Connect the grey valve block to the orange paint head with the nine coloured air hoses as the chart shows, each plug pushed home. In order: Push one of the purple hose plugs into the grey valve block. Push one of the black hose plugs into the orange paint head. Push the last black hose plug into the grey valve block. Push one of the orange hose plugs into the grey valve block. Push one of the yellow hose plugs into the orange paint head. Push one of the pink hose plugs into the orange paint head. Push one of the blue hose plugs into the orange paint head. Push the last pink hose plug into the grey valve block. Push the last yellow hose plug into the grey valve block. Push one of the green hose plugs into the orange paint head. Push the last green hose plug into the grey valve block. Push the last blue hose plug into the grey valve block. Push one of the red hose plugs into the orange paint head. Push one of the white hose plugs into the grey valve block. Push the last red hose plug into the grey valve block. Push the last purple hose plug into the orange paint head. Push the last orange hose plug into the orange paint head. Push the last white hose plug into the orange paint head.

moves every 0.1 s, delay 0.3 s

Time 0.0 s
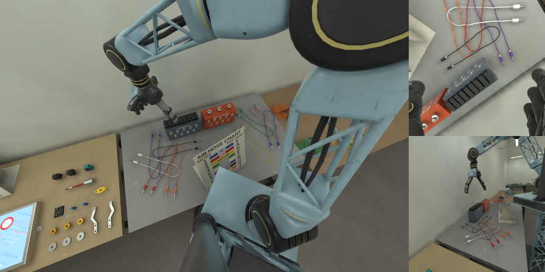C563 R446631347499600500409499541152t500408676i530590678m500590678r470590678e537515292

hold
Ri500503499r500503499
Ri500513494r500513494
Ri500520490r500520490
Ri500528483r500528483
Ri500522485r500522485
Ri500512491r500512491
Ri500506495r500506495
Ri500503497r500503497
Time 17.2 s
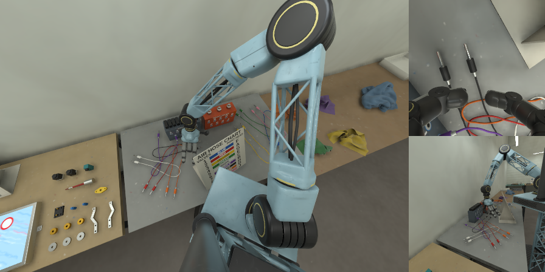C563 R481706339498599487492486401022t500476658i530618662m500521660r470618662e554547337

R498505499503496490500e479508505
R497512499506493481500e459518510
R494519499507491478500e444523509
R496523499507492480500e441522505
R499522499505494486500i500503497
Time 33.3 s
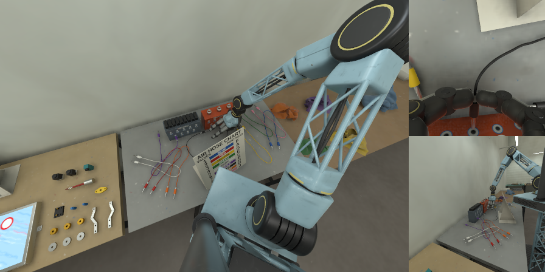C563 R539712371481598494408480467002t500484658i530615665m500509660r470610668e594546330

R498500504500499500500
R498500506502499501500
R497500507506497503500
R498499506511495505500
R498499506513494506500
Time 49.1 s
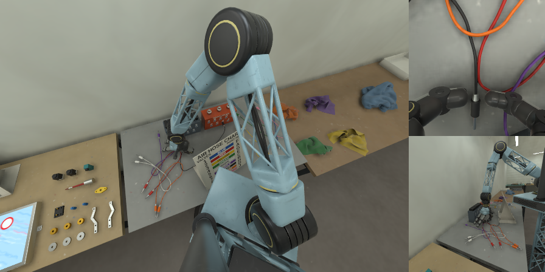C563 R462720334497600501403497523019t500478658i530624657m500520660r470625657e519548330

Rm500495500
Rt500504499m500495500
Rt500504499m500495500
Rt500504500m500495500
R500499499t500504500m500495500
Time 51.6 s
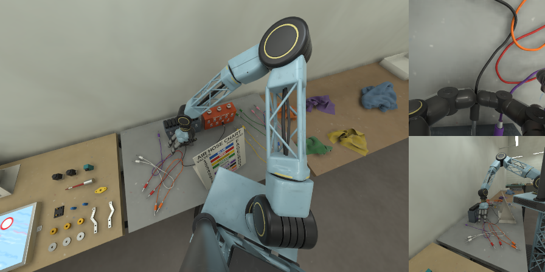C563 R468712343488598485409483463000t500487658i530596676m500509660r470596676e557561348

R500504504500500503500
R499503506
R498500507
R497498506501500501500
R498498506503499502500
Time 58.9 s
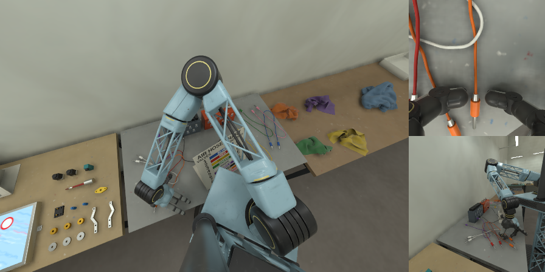C563 R447719265503600498588496452022t500476658i530623659m500521660r470625657e500582342

Rt500502500i500502498m500498500
R501500501t500505500m500495500
Rt500505500
Rt500504500m500495500
Rt500504500m500495500
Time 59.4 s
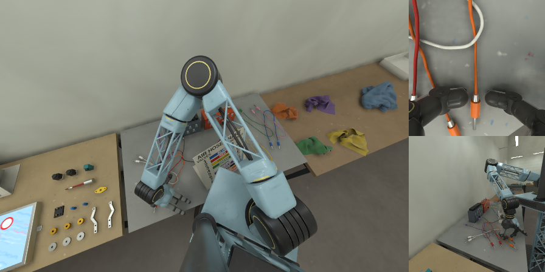C563 R447719265503600498588497452019t500478658i530622659m500520660r470625657e500582342

Rm500495500
Rt500504500m500495500
Rt500504500m500495500
Rt500504499m500495500
Rt500501499m500499500
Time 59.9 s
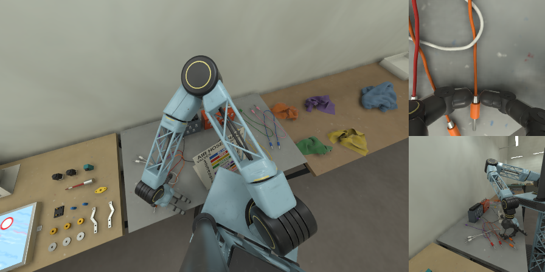C563 R447719265503600498588497452006t500483658i530622660m500512660r470625657e500582342

R500497500t500501498i500502498m500497498r500499501
R501492500t500503497i500499501m500494495r500496504
R503481505500503500500t500503498i500495504m500494496r500492507
R505469513500507499500i500494505r500491507
R509459527500516498500t500504498i500494504m500494497r500493506e541469505
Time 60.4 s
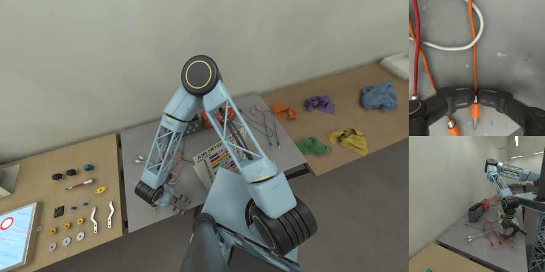C563 R447718265503600498588497452001t500485657i530621660m500509660r470624658e501581342

R513455537500524497500i500494504m500493497r500494504e553466506
R516455546500531496500t500505498i500495504r500493505e560466505
R517458551500534495500i500492505m500492496r500493505
R518464554499538495500t500506497i500492505m500491495r500492505
R520471557498540495500e558478499
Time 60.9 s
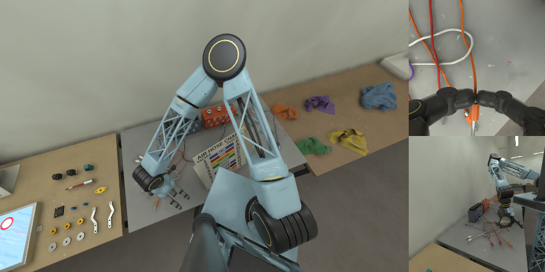C563 R452698279505600497568494427000t500486657i530612667m500509660r470612667e522565344

R521478557497542495500i500494503e554485499
R521485556497542495500i500494503r500496502e548489498
R520493553497543496500i500494503r500496502e542491497
R520498551497542497500i500495502r500496502e537493496
R520500548497542498500i500495502r500496502e534494496
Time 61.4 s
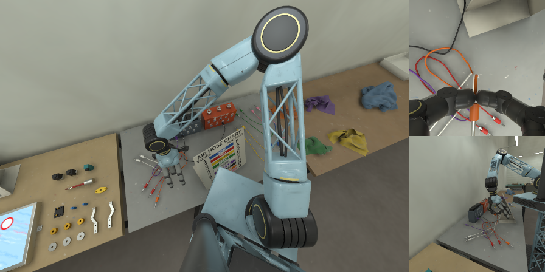C563 R462684307508599488504487401000t500486658i530602673m500509660r470603672e551554343

R520502546498542498500e532495495
R519505543498542499500i500498501r500497501e529495495
R518510542497541501500e527497495
R518522539498539503500r500497501e523501498
R516536534500534505500
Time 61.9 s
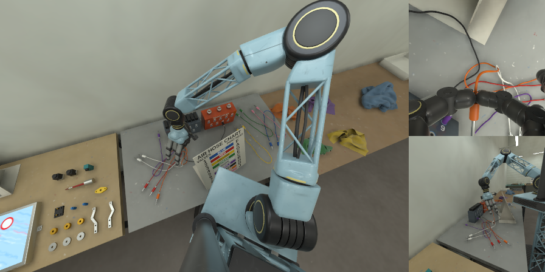C563 R472685332499598479435483426000t500486658i530595676m500509660r470598675e568551341

R511548522501522505500
R505552511502509504500
R501546503502501503500
R500534499
R500518498
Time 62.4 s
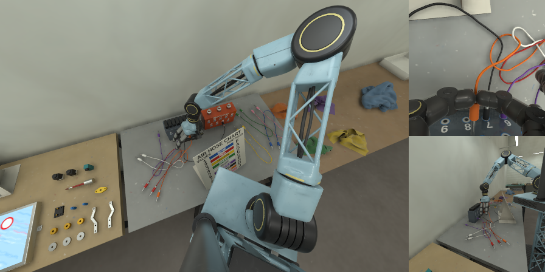C563 R478703347483597481409477466000t500486658i530595676m500509660r470595676e574557344

R500506498
hold
hold
hold
R498501502501499501500
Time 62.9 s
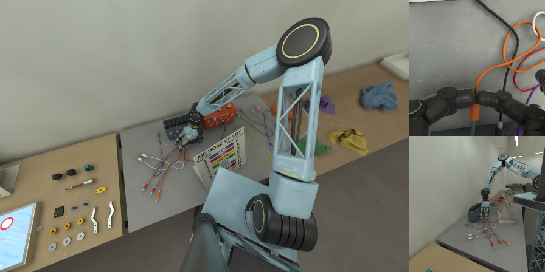C563 R479713346481597482409476465000t500486658i530595676m500509660r470595676e570561347

R497502505501499502500
R497502507
R497500507
R498499506502499501500
R498498506504499501500
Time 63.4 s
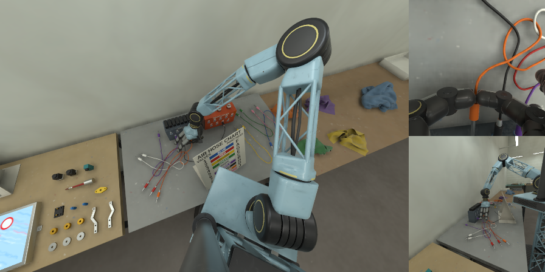C563 R478713348480596483410475464000t500486658i530595676m500509660r470595676e571563348

R499496507507498503500
R499494507511496505500
R499495507514495507500
R498497507514495507500e469468478
R496499509511496505500e470475482
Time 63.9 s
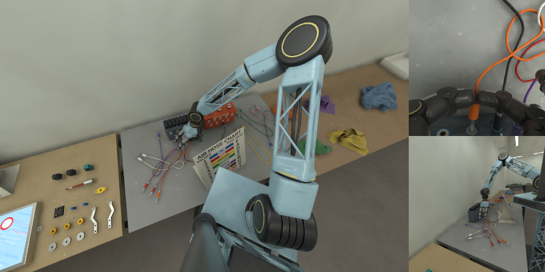C563 R477712352476597491412475459000t500486658i530595676m500509660r470595676e568558345

R496499512507498504500e476484488
R496499513504499502500e490495496
R495498515e503503503
R495498516e507507505
R497499512e506505504
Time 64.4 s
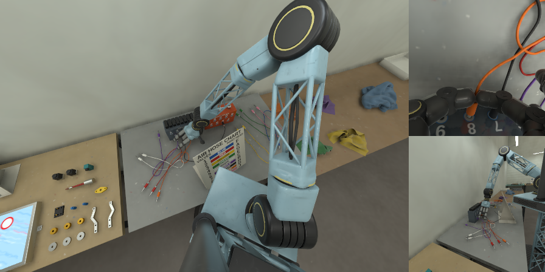C563 R475712355469595505417475450000t500485659i530595676m500509659r470595676e557548339

R498498508e503503502
Re502501501
R499498503
R501498499
R501498498
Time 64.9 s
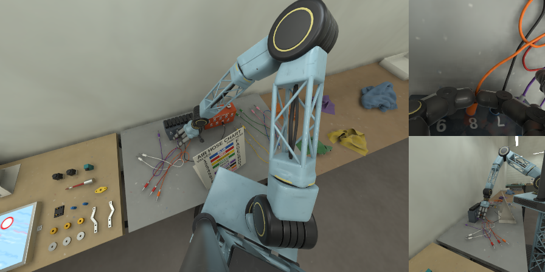C563 R474712358469595505417475450000t500485659i530595676m500509659r470595676e558549340

hold
R502499499
hold
Rt500505497m500493497
Rt500502499m500498499
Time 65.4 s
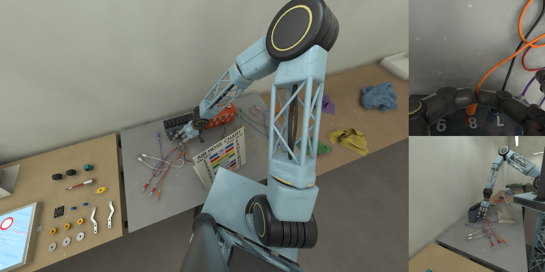C563 R475711357469595506417475450000t500485659i530595676m500509659r470595676e557548338

Rt500499500m500501500
hold
Rt500498500m500501500
Rm500501500
Rt500496500m500503500
Rt500494500i500510495m500507500r500510495
Rt500492499i500517491m500511500r500517491
Rt500495499i500520488r500517490
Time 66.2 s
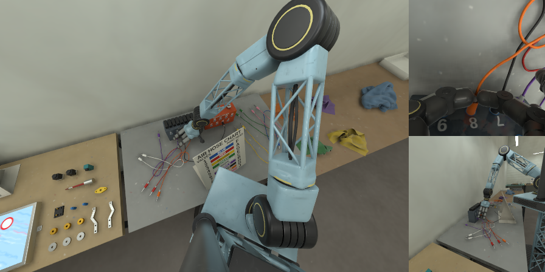C563 R475711357469595506417476450004t500483659i530595676m500510660r470595676e556547338

Ri500516489r500516489
Ri500513490r500513490
Ri500509492r500510492
Ri500506495r500506495
hold
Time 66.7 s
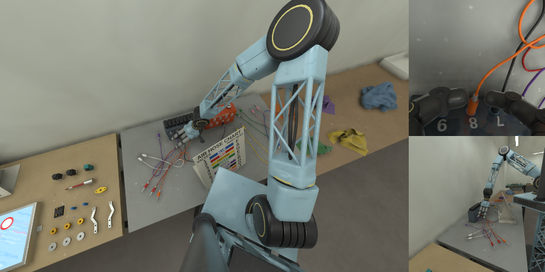C563 R475711357469595506417476450022t500476658i530616664m500521660r470616664e556547338

Ri500502499r500502498
R500498499499501500500
R502488496496502498500e521502502
R504477492492504495500e533502501
R506469490490505494500e538502500
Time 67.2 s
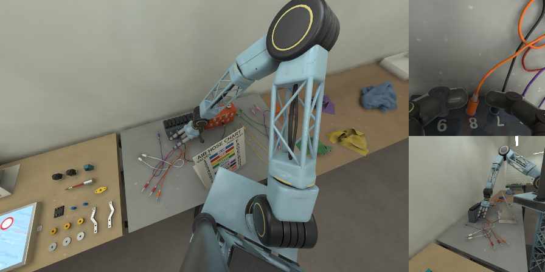C563 R475711357469595506417476450022t500476658i530625657m500522660r470624657e557548338

R509461493487506492500
R514453498485507490500
R526455505486506490500
R542466514491504491500
R556481522496503493500
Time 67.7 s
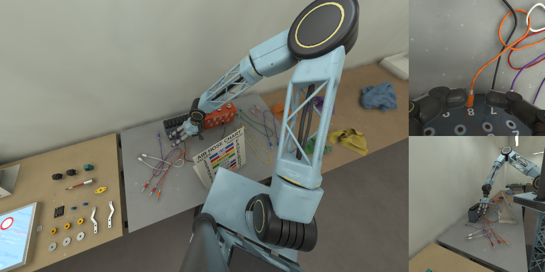C563 R478697353478597493411477461022t500476658i530625657m500522660r470625657e575547337

R564491525500502495500
R566499524502502497500e538495482
R566503522504502497500e536495481
R566508520505502497500
R566513517505502496500
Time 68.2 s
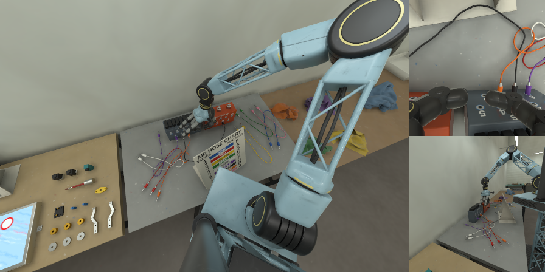C563 R503684362489598485406485468022t500476658i530625657m500522660r470625657e592543328

R564519514504503497500
R563524512504503497500
R561528509504503497500
R557530507504503497500
R548530506504503497500e515510500
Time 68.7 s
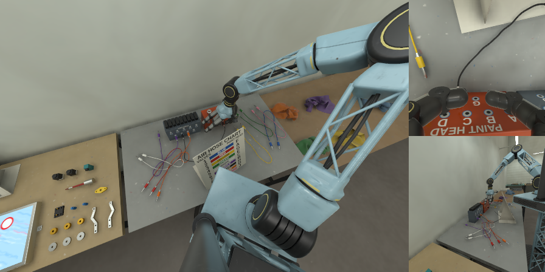C563 R537691371492599493404491472022t500476658i530625657m500522660r470625657e607543320

R536528504503502498500e511511504
R521521502e505509505
R508510501e499503503
R501502500501500499500e497499501
hold
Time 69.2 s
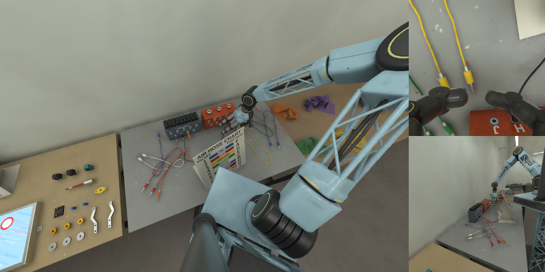C563 R561706374496600498403495476022t500476658i530625657m500522660r470625657e615548321

hold
hold
R504514492500502500500
R507528485500503500500
R506532487
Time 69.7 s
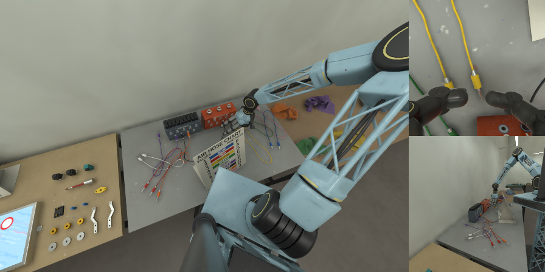C563 R562707374496600499403496476022t500476658i530625657m500522660r470625657e614548321

R502525494
R501513498
R500505499
hold
hold
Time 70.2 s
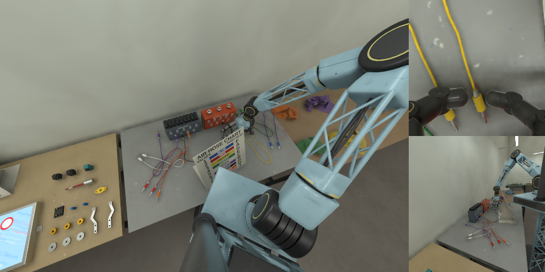C563 R564719370496600499402496478022t500476658i530625657m500522660r470625657e613553327

R501500500t500502500m500498500
R502499499t500505500m500495500
hold
Rt500504500m500495500
Rt500504500m500495500
